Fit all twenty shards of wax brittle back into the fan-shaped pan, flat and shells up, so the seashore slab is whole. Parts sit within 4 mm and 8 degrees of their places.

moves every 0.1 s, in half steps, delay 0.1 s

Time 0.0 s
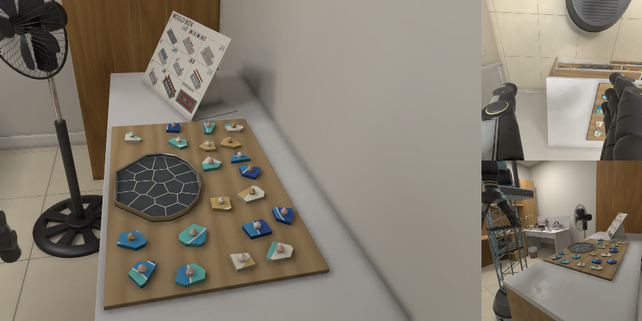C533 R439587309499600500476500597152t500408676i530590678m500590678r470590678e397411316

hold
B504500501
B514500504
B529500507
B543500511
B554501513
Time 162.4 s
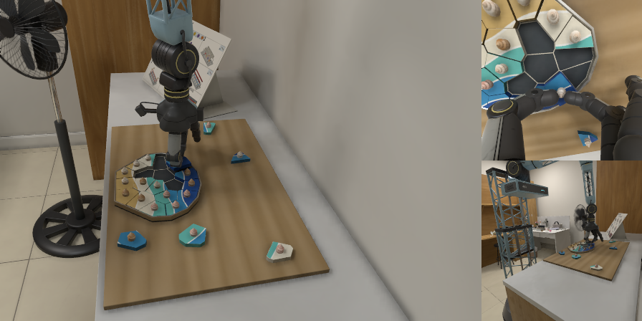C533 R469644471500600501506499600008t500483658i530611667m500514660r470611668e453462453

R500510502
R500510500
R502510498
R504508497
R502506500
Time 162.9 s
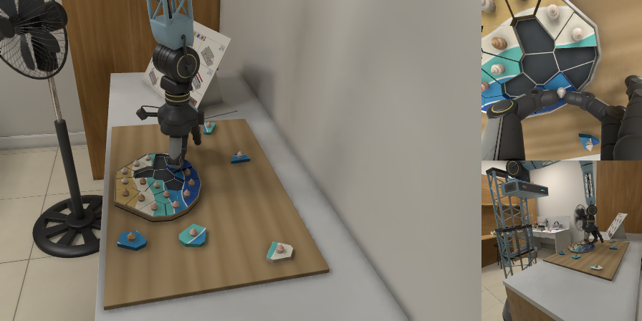C533 R470646471500600501506499600008t500483658i530611667m500514660r470611668e454464453

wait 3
Rt500501499m500498499
Rt500499500m500499500
Rm500501500
Rt500499500
Rt500498500m500502500
Rm500502500
Rt500499500i500505497m500502500r500505497
Ri500509494r500509493
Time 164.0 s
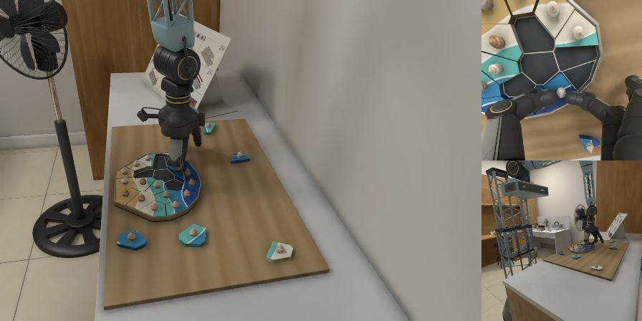C533 R470647471500600501506499600011t500481658i530611667m500515661r470611668e454465453

Rt500498500i500510492m500503500r500510492
R500498500i500508494r500505496
R500492500i500506495r500507494
R500482500t500499500r500508493
R502474500r500505496
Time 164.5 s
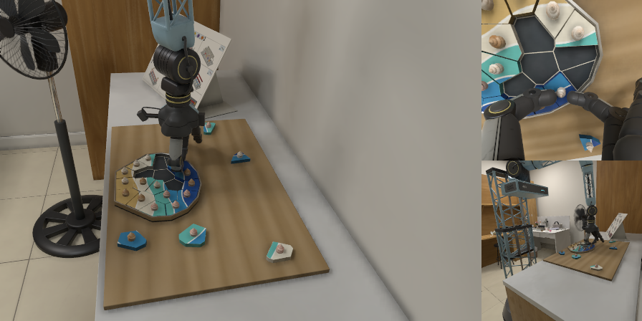C533 R470647471500600501506499600016t500479658i530623658m500518661r470619662e454465453

R509468502r500504496
R524470509500496500500r500502498
R545476520500490500500
R568486531500484500500
R590494541500480500500e521524483
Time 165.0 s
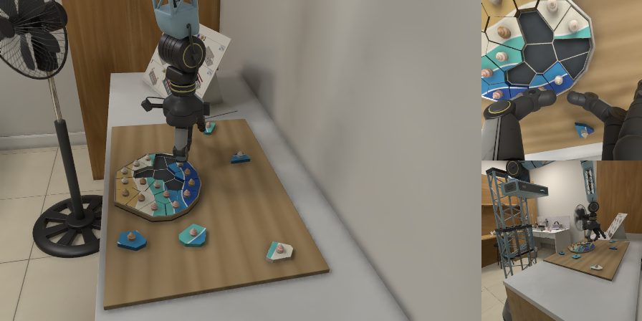C533 R475640473500600501503499600016t500479658i530624657m500519661r470624657e454459451

R603500545500476500500e525538483
R608502548500476500500
R601502545500478500500
R588504539502480500500
R567506529502484500500
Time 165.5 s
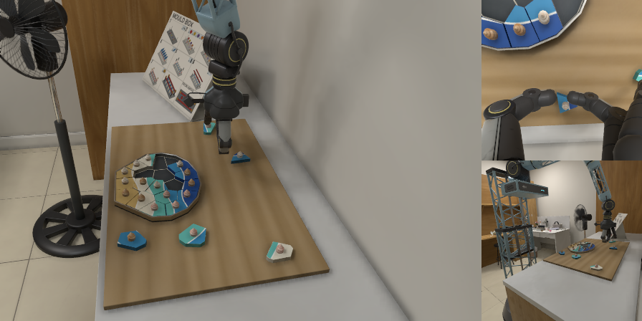C533 R499639484499600500483500599016t500479658i530624657m500519661r470625657e460468446

R545508520502490500500
R525506511
R511502504502498498500
hold
hold
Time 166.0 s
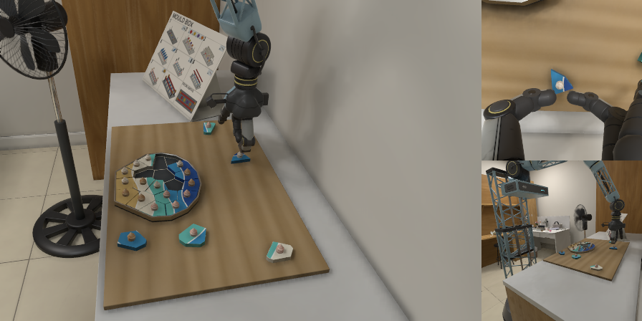C533 R510640489499600501475499597016t500479658i530624657m500519661r470625657e464476443

hold
R500510500
R500520500
R500528498
R502528500t500502500m500498500
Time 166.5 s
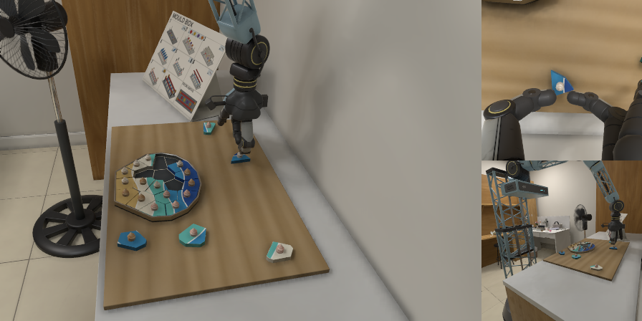C533 R510642489499600501475499597016t500479658i530624657m500519661r470625657e464478444

R502524500t500505500m500494500
R500520500
Rt500505500m500494500
R500502500t500504500m500494500
Rt500500499i500499501m500497498r500499501
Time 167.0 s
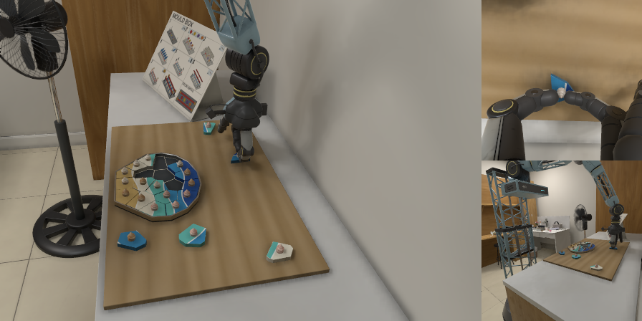C533 R510648489499600501475499597008t500483658i530624657m500514661r470625657e464483444

Rt500501498i500496503m500497497r500494505
Ri500495504r500493506
Ri500495504r500493506
Ri500492506r500493505
R500494500
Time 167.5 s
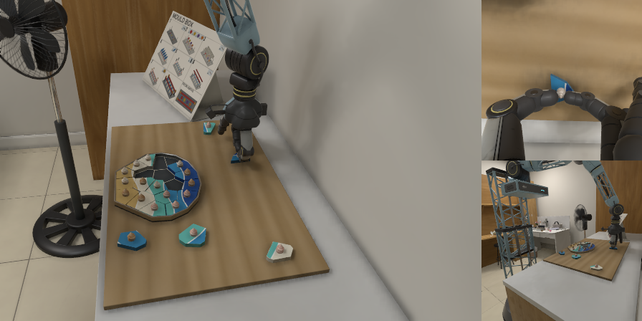C533 R510648489499600501475499597008t500482658i530620661m500513660r470619662e464483444

R500488500i500493505r500496503
R502476500r500497502
R500468498
R489464496498510500500
R473468495498524500500
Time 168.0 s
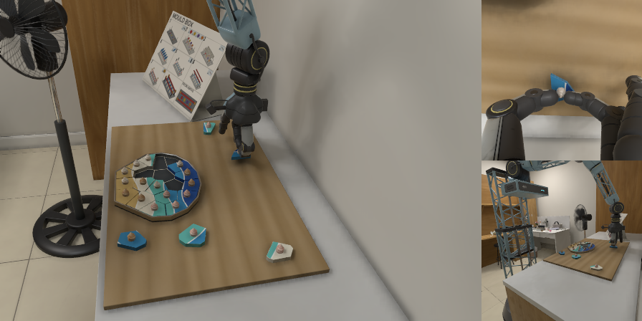C533 R510644489500600501475499597008t500482658i530612667m500513660r470612667e464479443

R456472493500542500500
R440482488500556500500
R425490484500570500500
R413496485498580502500
R407500482498586502500
